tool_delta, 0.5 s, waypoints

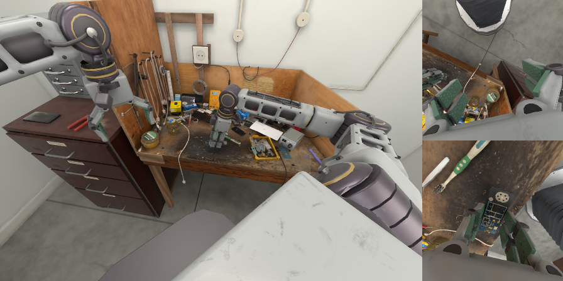R 23 508 518, -21 98 0, 0 0 -100, 43. L -235 282 339, 0 100 0, -81 0 -58, 112. Camera 1343, 0 70 71, 100 0 0

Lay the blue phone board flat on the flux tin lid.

R319473504503501512492 L500500500500500500500
